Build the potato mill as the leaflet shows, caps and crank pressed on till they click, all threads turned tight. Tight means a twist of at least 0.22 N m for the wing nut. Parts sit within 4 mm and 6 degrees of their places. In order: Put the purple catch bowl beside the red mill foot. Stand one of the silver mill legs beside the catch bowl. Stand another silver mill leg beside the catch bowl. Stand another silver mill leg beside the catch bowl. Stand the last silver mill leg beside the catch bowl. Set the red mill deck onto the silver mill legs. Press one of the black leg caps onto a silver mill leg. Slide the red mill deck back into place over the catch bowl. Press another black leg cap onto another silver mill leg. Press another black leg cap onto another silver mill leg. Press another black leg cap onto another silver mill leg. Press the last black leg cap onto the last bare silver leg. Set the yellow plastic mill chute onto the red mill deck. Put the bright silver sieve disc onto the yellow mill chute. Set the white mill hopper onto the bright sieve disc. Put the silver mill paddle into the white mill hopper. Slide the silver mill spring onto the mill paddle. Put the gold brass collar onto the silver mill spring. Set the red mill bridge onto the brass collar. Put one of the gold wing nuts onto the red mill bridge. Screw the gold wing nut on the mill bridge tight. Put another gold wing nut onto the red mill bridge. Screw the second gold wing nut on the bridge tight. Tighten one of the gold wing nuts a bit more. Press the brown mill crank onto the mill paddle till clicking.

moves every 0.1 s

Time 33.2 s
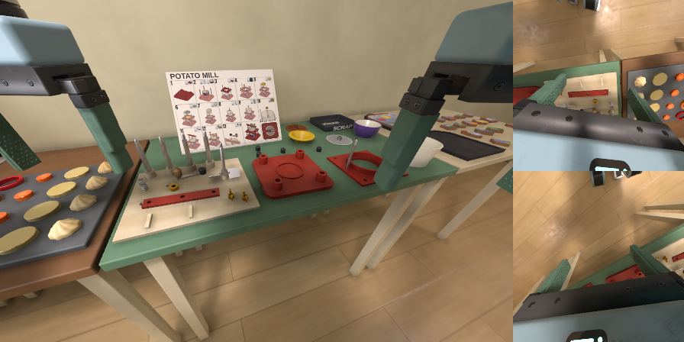C535 R549527281500600500400500506110e615502256 L448528292499600501400499506110e385510268 E504535

hold
R500498500e499503504 L500498500
R500493499e497507512 L500493499e500492497
R499487499e496505514 L500486499e500485496
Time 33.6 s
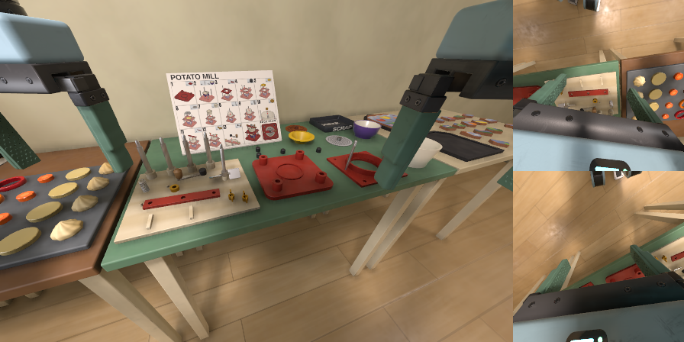C535 R549527281500600500400500506110e615506259 L448528292499600501400499506110e385510268 E504535

R500481499e496495509 L500480499e501481496
R500476499e496485502 L500476500501500500500e502478497
R500475500e497479498 L500476500e502478497
R500477500e498478496 L500477500e502478497
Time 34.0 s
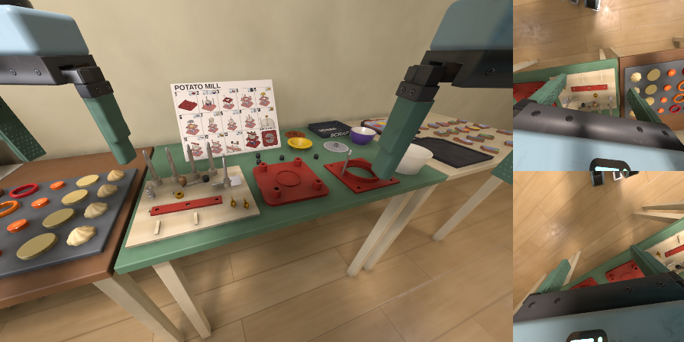C535 R549525284500600500400500506110e613510264 L448526295500600502400499506110e386510269 E504535

R500481500e499480496 L500480500e501480497
R500481500501500500500e499481497 L500481500e501481498
R500481500e499480497 L500481500e501480498
R500478500e499478496 L500479500e501478497
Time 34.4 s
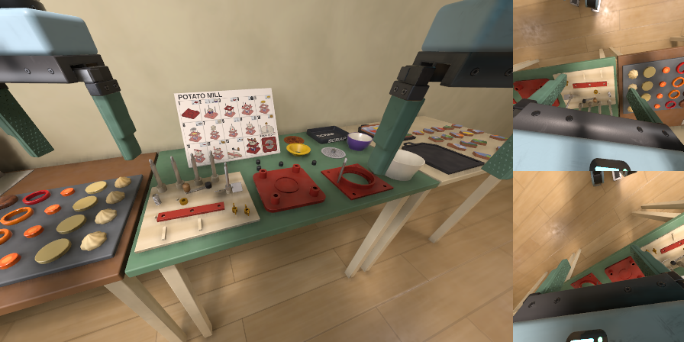C535 R550525286500600501400500506110e613510265 L448526297499600502400499506110e387510270 E504535

R500479500e499478496 L500479500e501478497
R500480500e499479497 L500479500e501479497
R500479501e498479497 L500479501e501479497
R500480501e498480497 L500480501e501480498
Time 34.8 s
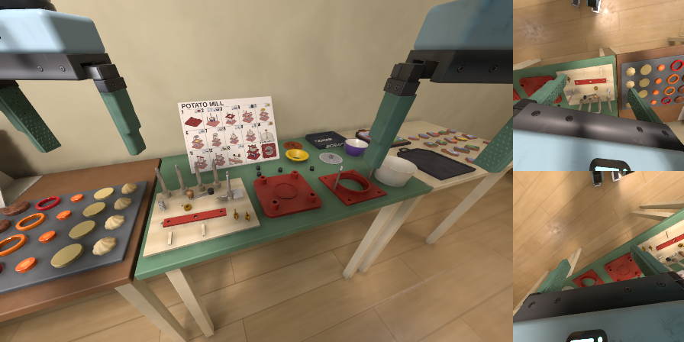C535 R550525289500600501400500506110e613509265 L448526300500600502400499506110e388510271 E504535

R500482500e499481497 L500481500e501481498
R500482500e499481497 L500481500e501481498
R500485501499500500500e500482498 L500485501e500483498
R500491501e501487498 L500492501499500500500e499487499
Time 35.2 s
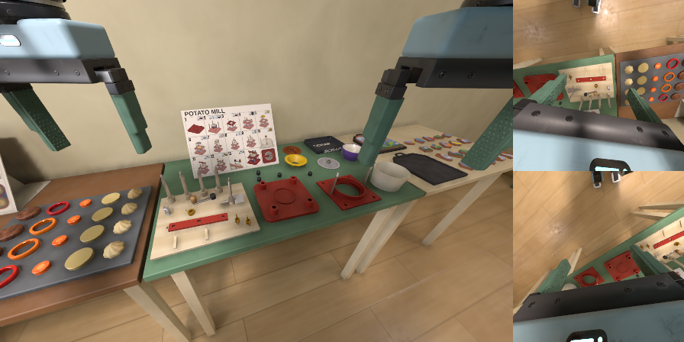C535 R550527292500600500400500506110e612510267 L449528303499600501400499506110e388510273 E504535

R500497501 L500498501
hold
hold
hold
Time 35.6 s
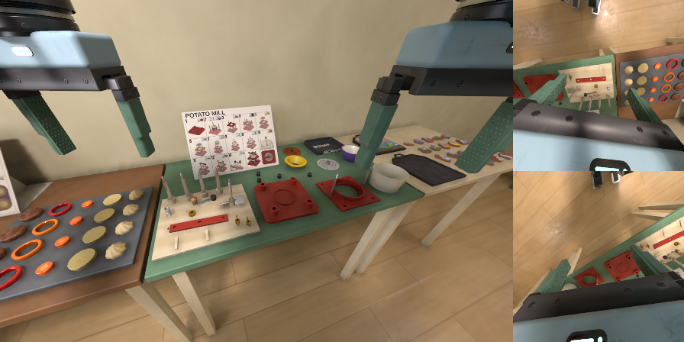C535 R550528292500600500400500506110e613510267 L449529303499600501400499506110e388510273 E504535

R500499500
hold
B502498502
B506494505
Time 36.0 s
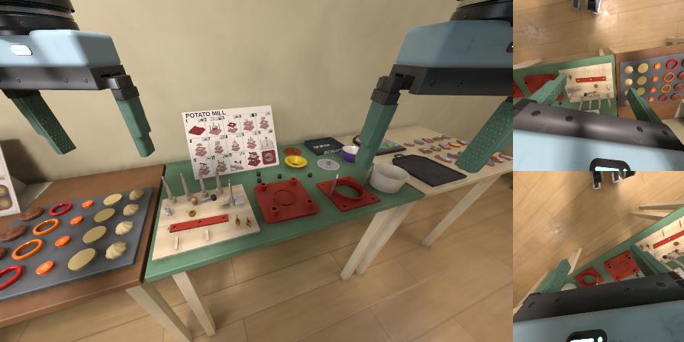C534 R550528292500600500400500506110e613510267 L449529303500600501400500506110e388510273 E504535

B511489508
B515485511
B518481515
L501500501 B522477517
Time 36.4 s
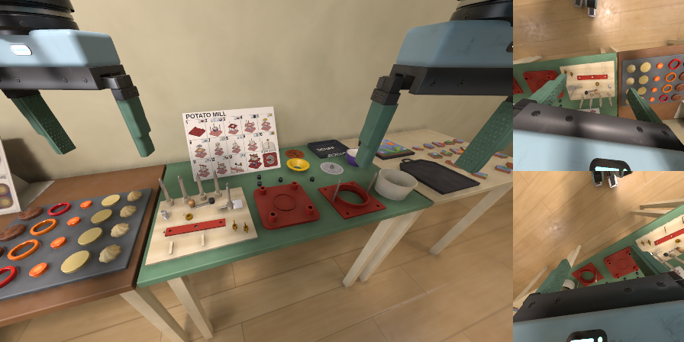C535 R550528292500600500400500506110e612510265 L449529303500600501400500506110e387510273 E504535

B525475519
B528472522
B531469525
B532467526
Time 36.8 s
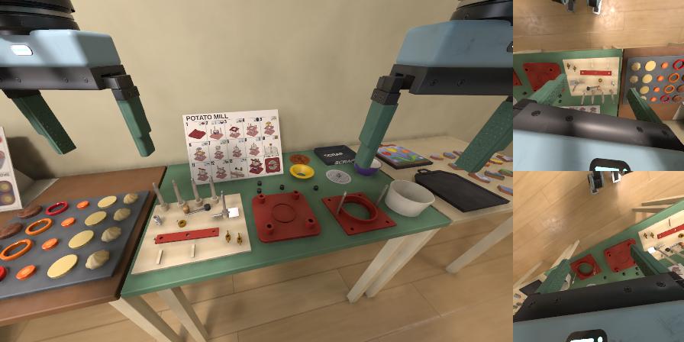C535 R550528292500600500400500506110e611510264 L449529303500600501400500506110e387510273 E504535

B534466527
B536465528
B536464528
B536464528
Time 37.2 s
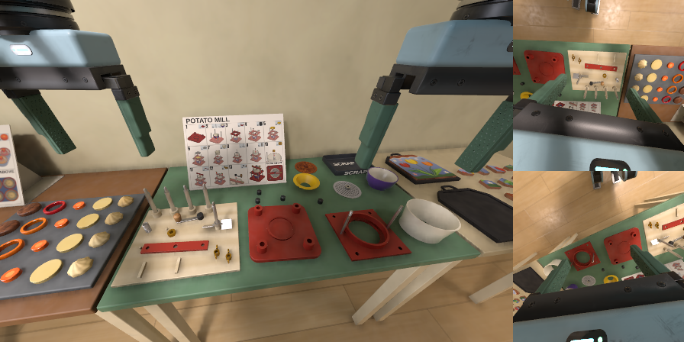C535 R550528292500600500400500506110e611510264 L449529303500600501400500506110e387510272 E504535

B536464528
B536464528
B535465527
B532468525
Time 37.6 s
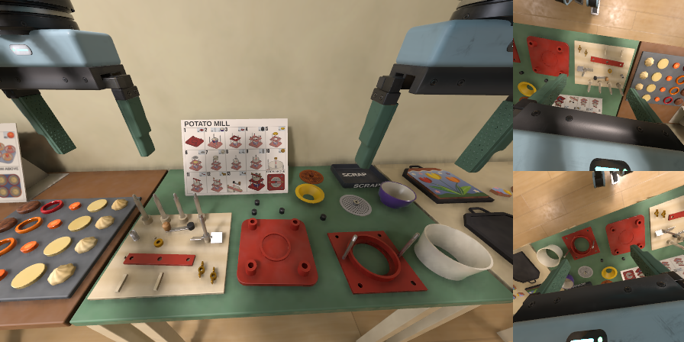C535 R550528292500600500400500506110e611510264 L449529303499600501400499506110e386510272 E504535

B530469524
B528472523
B525475520
B522478517
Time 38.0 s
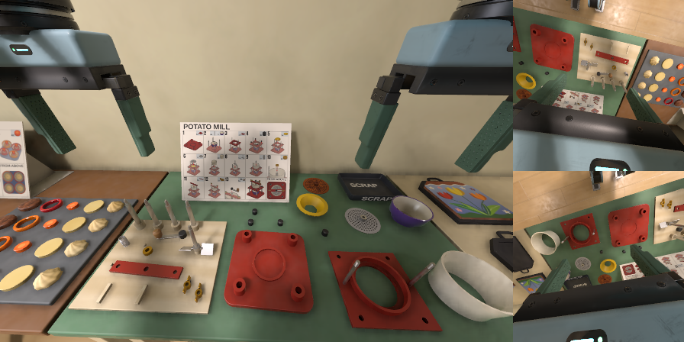C535 R550528292500600500400500506110e612510265 L449529303499600501400499506110e387510273 E504535

B518481514
B514485512
B510489508
B507493505
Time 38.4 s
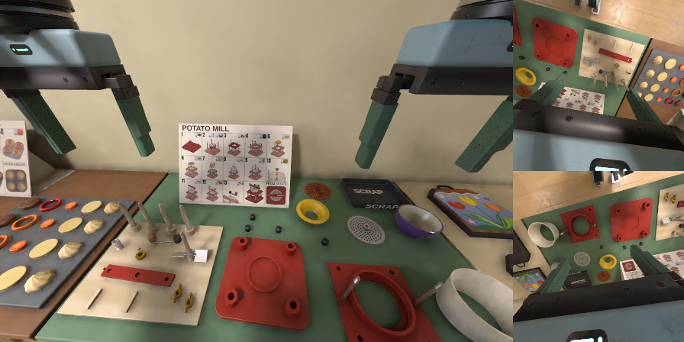C535 R550528292500600500400500506110e612510267 L449529303499600501400499506110e387510273 E504535

hold
hold
hold
hold
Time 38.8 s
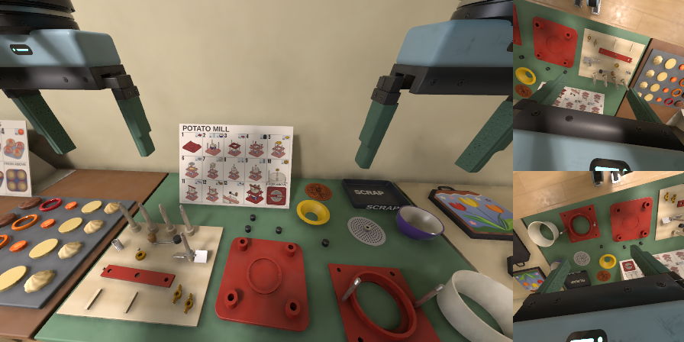C535 R550528292500600500400500506110e613510267 L449529303500600501400500506110e388510273 E504535

hold
hold
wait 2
E499502
E494519
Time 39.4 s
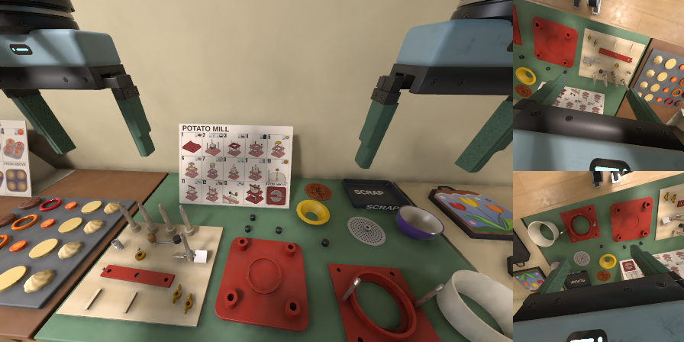C535 R550528292500600500400500506110e613510267 L449529303500600501400499506110e388510273 E504535

E484546
E476571
E473579
E478563
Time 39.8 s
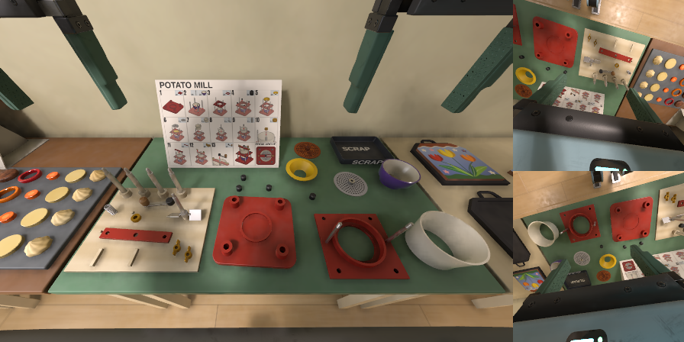C549 R544523299500600500400500498110e609504279 L443524301499600501400499498110e385505266 E499549

hold
hold
hold
hold
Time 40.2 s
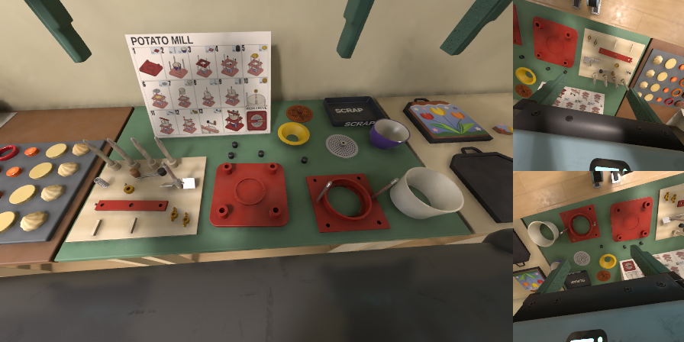C556 R541520302500600500400500494110e607502285 L439521300499600501400499493110e383502263 E496556

hold
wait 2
R510508507500502500497e510500493 L499512509500500500488
R520516515500504500491e518504490 L497525518500500500469
R529523522500506500500e523513491 L497535526
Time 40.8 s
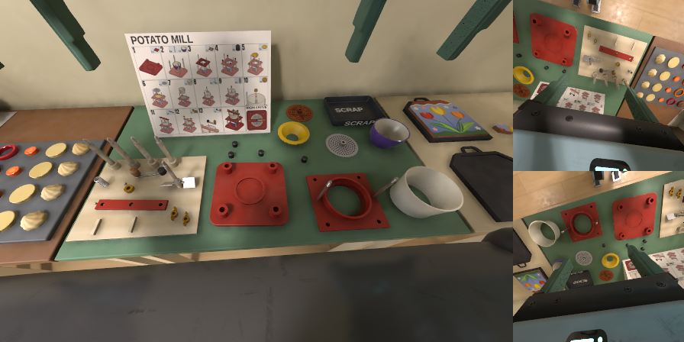C556 R546524305500600500400500497101e611503283 L439527304499600500400499493094e383505264 E496556

R535528526500507500495e525514488 L496540531500500500465
R538531528500507500500e525514486 L495545534
R538529528500507500495 L495545533500500499474
R537529527500508499500 L496544532
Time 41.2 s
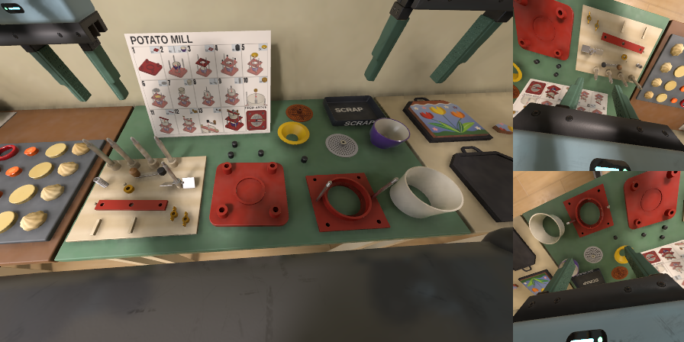C556 R561536317499600500400499507091e621510278 L437545318500600500400500493045e383514269 E496556

R537530527501508499495 L496546531500500500486
R536530527501507500500 L497548524e502520509
R537530527500507500494 L498550517e499520505
R537529527500507499500 L498542509e497518502
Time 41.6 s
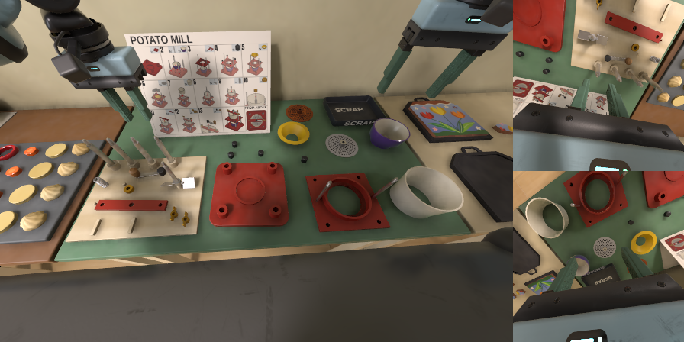C556 R577549329499600500402499519080e627518276 L435566329500600499400500493031e384523274 E496556

R537530527501508499495 L499532504e497514501
R536529527501508500500 L500516501e498507500
R537530527500507500495 L500505500e499500499
R537529527500507500500 Le499499499
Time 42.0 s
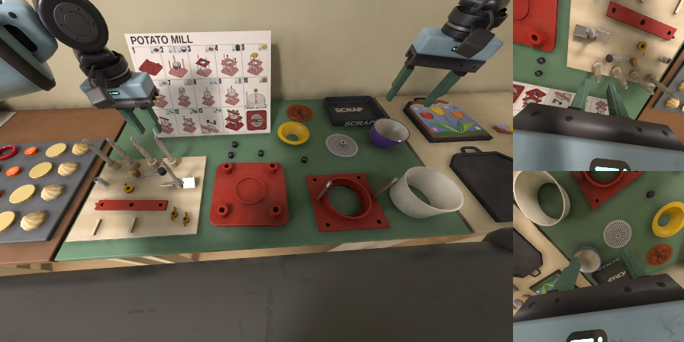C556 R593563341499600500405500530070e629524276 L435575330500600500400500493031e383527274 E496556

R537530527501508499494
R535531527501508499500
R532532525500507500500
R527539521500505500500
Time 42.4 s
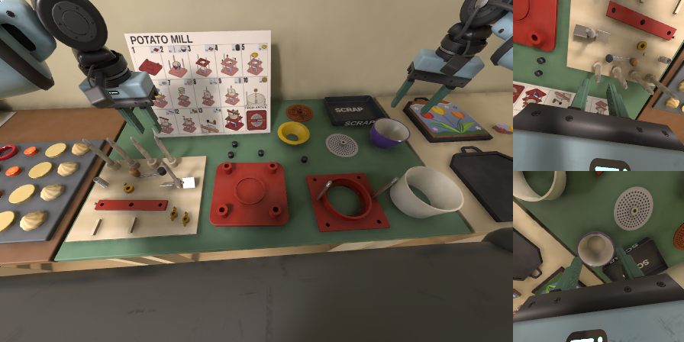C556 R609576353499600499409500541064e627530279 L435575330500600500400500493031e383527274 E496556

R520544516501504499500
R511539509
R503529504501500500497e499508501
R500516501501500500497
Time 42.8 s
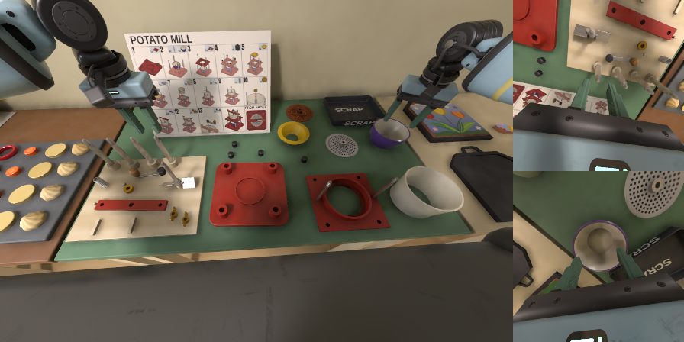C556 R615593357500600500410500544064e625536281 L435575330500600500400500493031e383527274 E496556

hold
hold
hold
hold
R497508499
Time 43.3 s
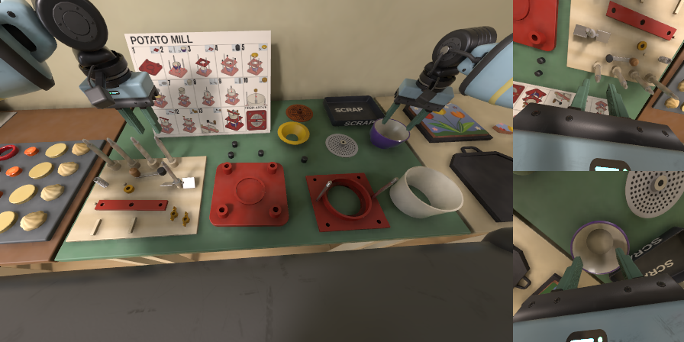C556 R615594357500600501411500545061e625536281 L435575330500600500400500493031e383527274 E496556

R496515499499500500500
R497518499
R499515500500500501521
R500509500
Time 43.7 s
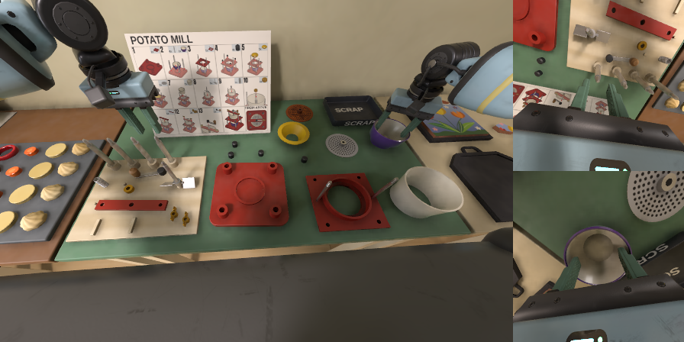C556 R614602357499600500411500545075e625539282 L435575330500600500400500493031e383527274 E496556

R500503500500500500500
hold
hold
hold
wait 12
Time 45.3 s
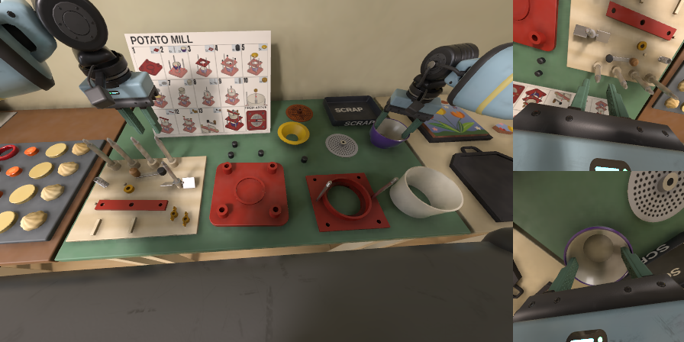C556 R614602357500600500411500545078e625539282 L435575330500600500400500493031e383527274 E496556

R498486499
R495472498
R483465493500498500500
R468468486500496500500
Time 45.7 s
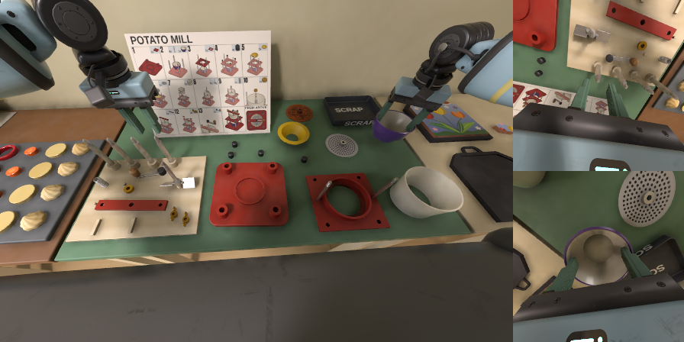C556 R608590355500600500409500542079e626535281 L435575330500600500400500493031e383527274 E496556

R458478482500494500500
R453490480500494500500e502494497
R450495479500494500500e499493500
R449496478500493501500
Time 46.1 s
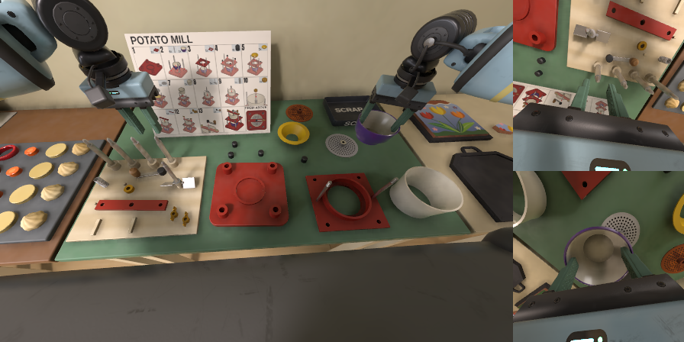C556 R588586346500600500406500534079e627532279 L435575330500600500400500493031e383527274 E496556

R449496478500493501500
R449497478499494500500
R450496479499494500500
R450496478500494501500e485493513
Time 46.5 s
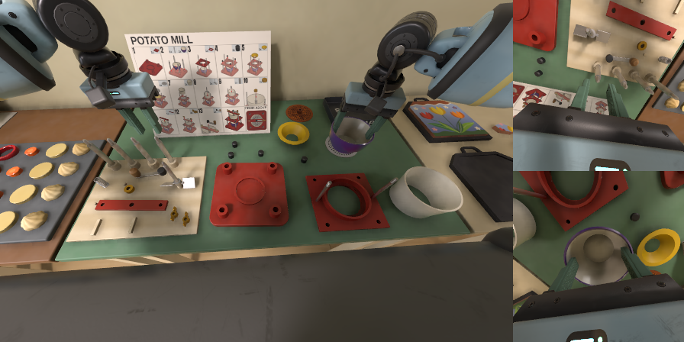C556 R565584336500600500403500524079e622531284 L435575330500600500400500493031e383527274 E496556

R450496478500493501500
R450496478500493500500
R450496478500494500500
R449496478500494501500
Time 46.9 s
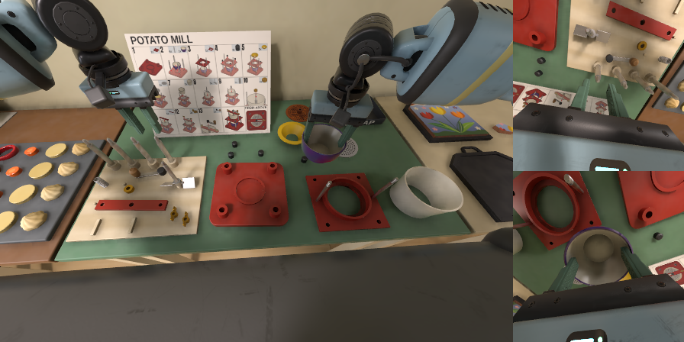C556 R543583326500600500401500515079e613528291 L435575330500600500400500493031e383527274 E496556

R449496478500493501500e469493518
R450496478500493500500e465493518
R450496478500494500500e462493517
R449496478500494501500e460493516
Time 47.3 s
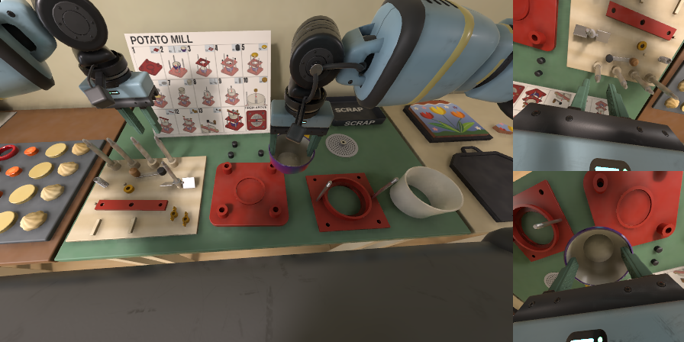C556 R521581316500600500400500505079e598526299 L435575330500600500400500493031e383527274 E496556

R450496478500494501500
R451499479499494500500
R455511481500494500500
R463523484500495501500
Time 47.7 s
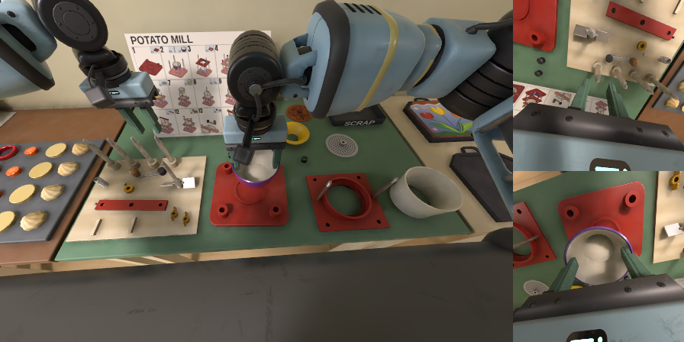C556 R500584307500600500400500496079e579525304 L435575330500600500400500493031e383527274 E496556

R478528490500497501500
R492527496
R499516499
hold
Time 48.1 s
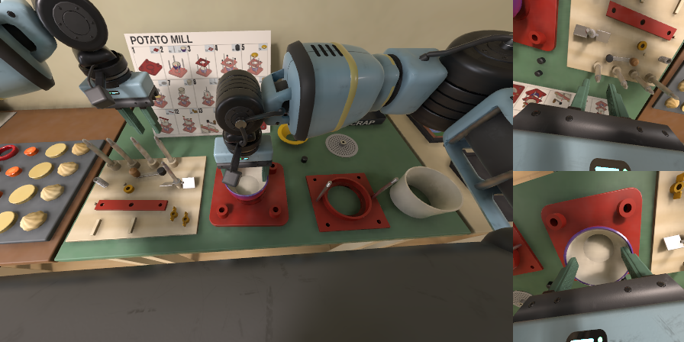C556 R496593305499600500400499494079e573531305 L435575330500600500400500493031e383527274 E496556

hold
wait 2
R501500500
R502501500
R503502500
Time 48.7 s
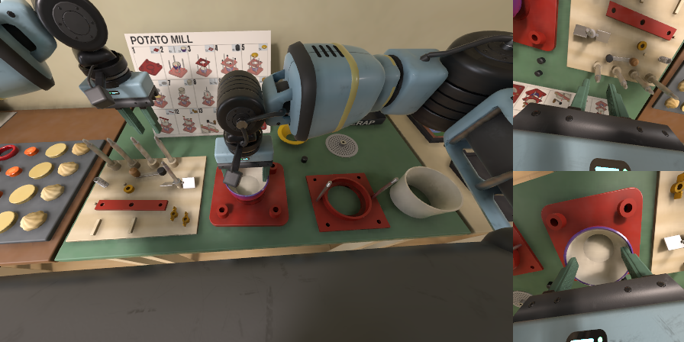C556 R497593305499600500400499494079e573531305 L435575330500600500400500493031e383527274 E496556

R503503501e501499500
R502504500e501499500
R501504500
R500504500
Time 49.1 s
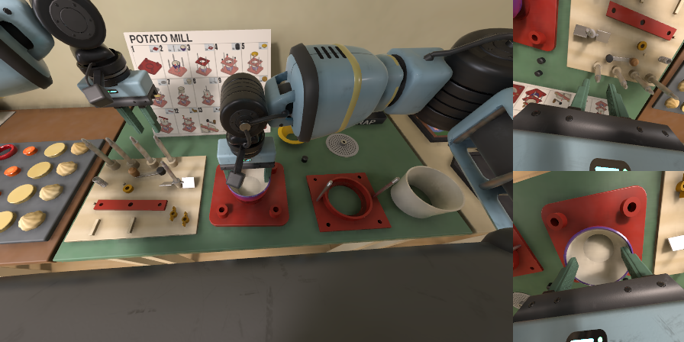C556 R498594305499600500400499494079e574531305 L435574330500600500400500493031e383526274 E496556

R500505500
R500505500
R500505500
R500505499
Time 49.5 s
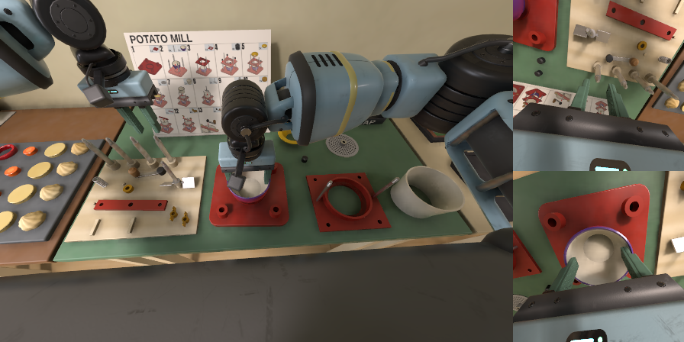C556 R498597305499600500400499494079e574532305 L435574330500600500400500493031e383526274 E496556

R500504500
R500504500
R500503500
R500500500
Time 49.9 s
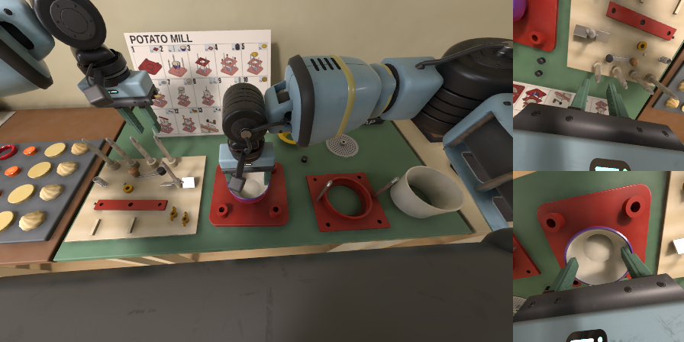C556 R498598305499600499400499494079e574533305 L435574330500600500400500493031e383526274 E496556

hold
hold
hold
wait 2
R500500500500500500490
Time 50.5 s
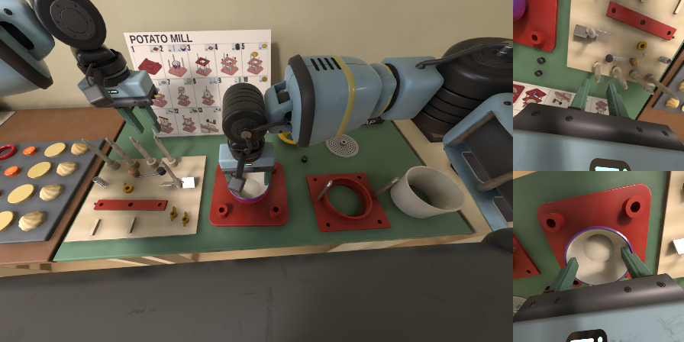C556 R498598305499600499400499494079e574533305 L435574330500600500400500493031e383526274 E496556

R500500500500500500490
hold
hold
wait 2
L501511500
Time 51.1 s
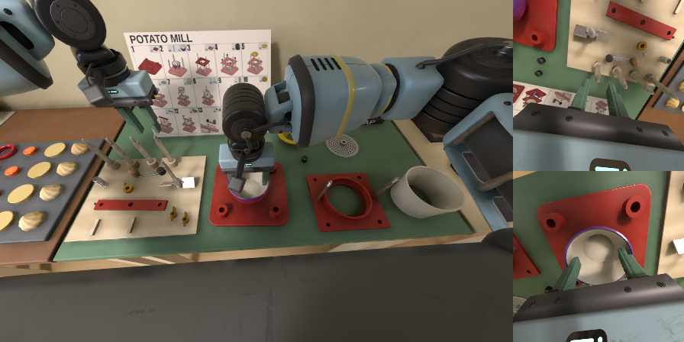C556 R498598305499600500400499494069e574533305 L435575330500600500400500493031e383526274 E496556

L502523499
L501533499
L500537500
L500534500
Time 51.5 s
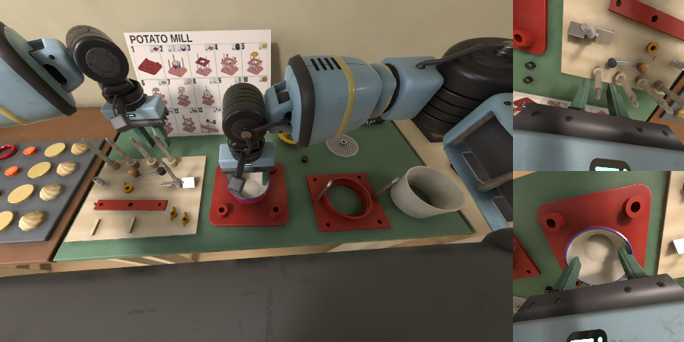C556 R498598305499600499400499494069e574533305 L436589329500600499400500494031e383532274 E496556

L500524500
L500512500e500501500
L500504500e500498500
hold
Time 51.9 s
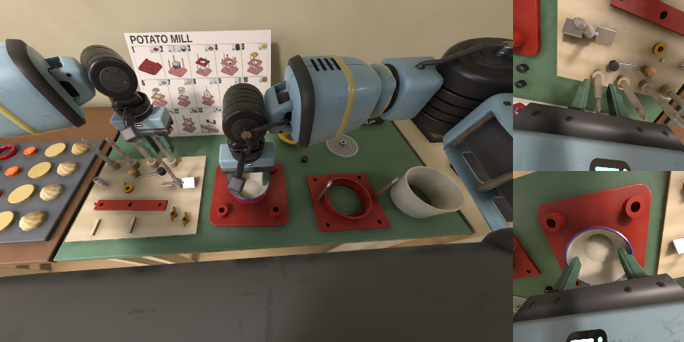C556 R498598305499600499400499494069e574533305 L436594329500600500400500494031e382534274 E496556

L500500500500500500468
hold
hold
hold
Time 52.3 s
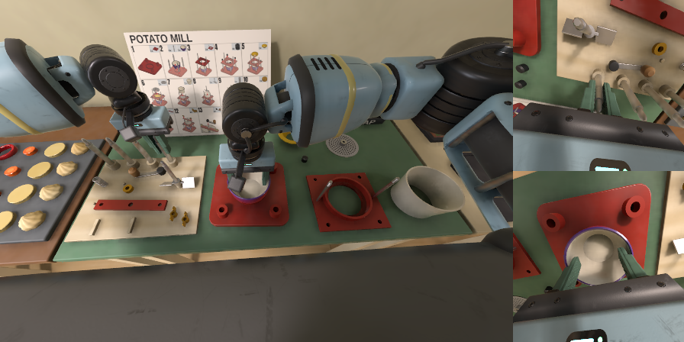C556 R498597305499600500400499494069e574533305 L436594329500600500400500494013e382535274 E496556

hold
hold
R501486500 L501487500
R505471500500500499500 L503473499
R517463500 L512462494
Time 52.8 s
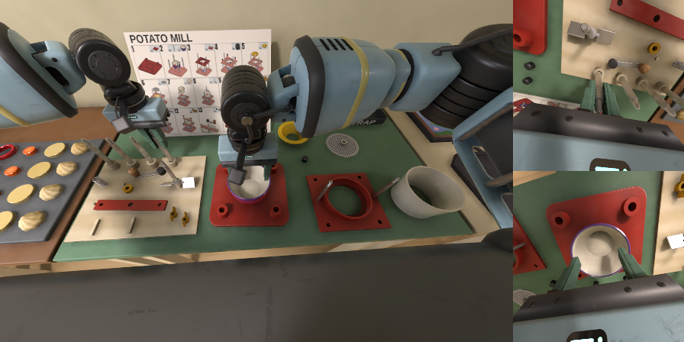C556 R500589305500600500400500494069e575530305 L437586329500600500400500493013e383532274 E496556

R531462500 L522460488
R543470499 L533469483e511483508
R550479499e526493494 L541480479e515485510
R552483500e550493481 L545490476e519490514
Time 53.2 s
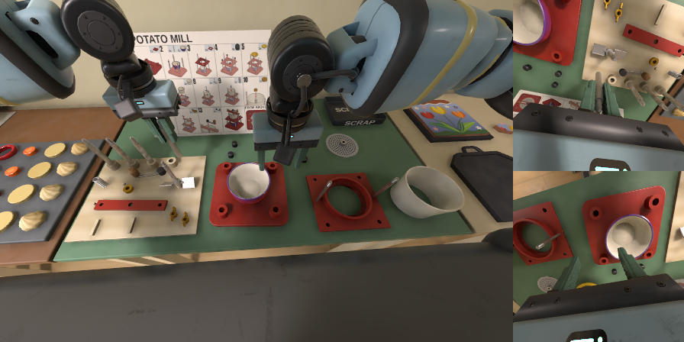C556 R518577305501600500400501494069e591524301 L452574321500600500400500493013e387525277 E496556

R554485499e553493476 L545495475e522493515
R554484499e550496473 L546495475e523492515
R553485499e546500471 L546496475e527492516
R553485500e543501468 L546496476e531492517
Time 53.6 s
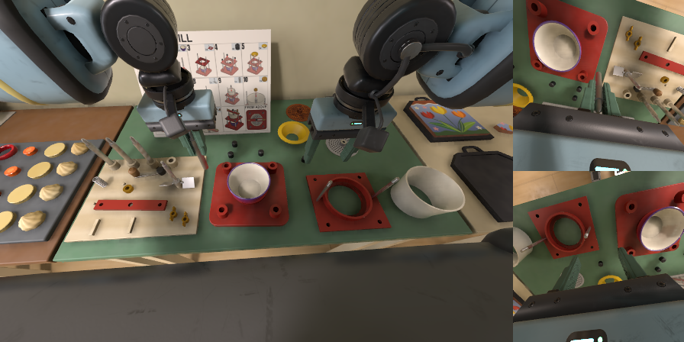C556 R542570304500600500400500494069e614522289 L472573310500600500400500493013e398522284 E496556

R553485499e541503466 L546496476e534493516
R553485499e537504464 L546496476e537491515
R553485499e534505463 L546496475e539491513
R553485499 L545495476e539492511
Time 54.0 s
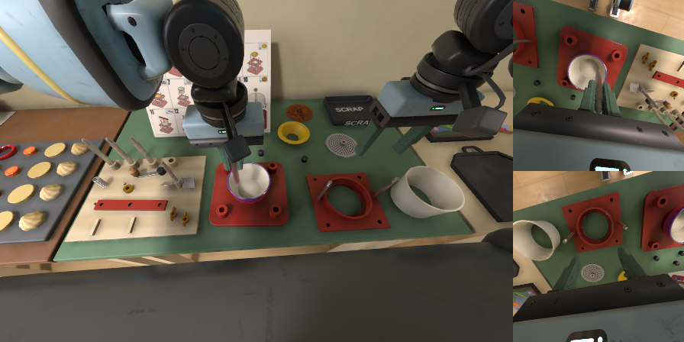C556 R565564304500600500400500494069e631524273 L493571300500600500400500493013e414518291 E496556

R551486499 L545497476499500500500e541492509
R542488500 L545502476
R530491500 L541508478
R515495500 L529518485
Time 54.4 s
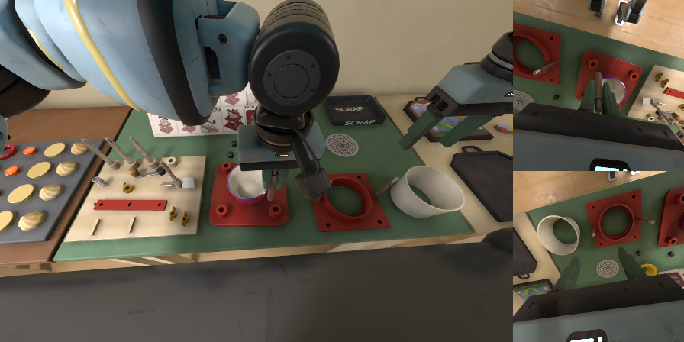C556 R582559304500600500400500494069e639527260 L511573290500600500400500494013e433516294 E496556

R504498500 L517526491
L507525496
L502518499
L501509500
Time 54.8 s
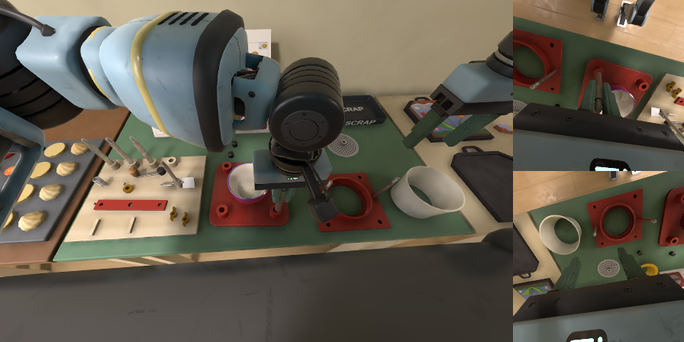C556 R582559304500600500400500494069e640527259 L515583288500600500400500493013e438521296 E496556

L500503500
hold
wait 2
L500501500
L499502501
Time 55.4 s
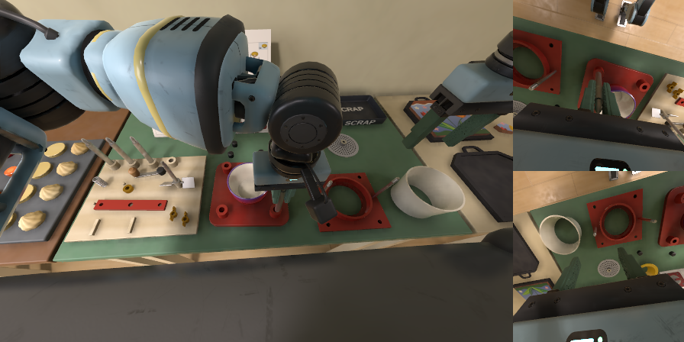C556 R582559304500600500400500494069e640527259 L515583288500600500400500494013e438522296 E496556

L498503502
L498504502
L499504501
L500504501
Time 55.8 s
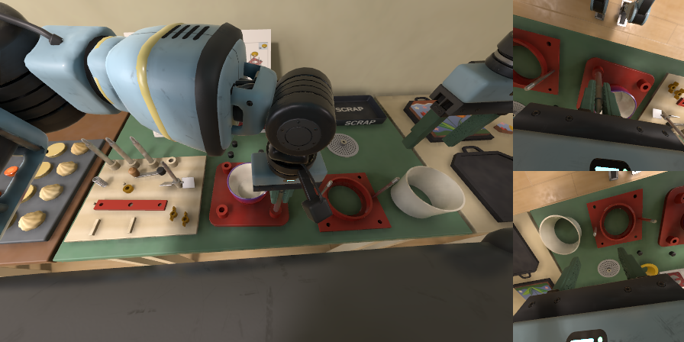C556 R582559304500600500400500494069e640527259 L514585289500600500400500494013e438523296 E496556

L500504502
L499505502
L499505501
L500505500
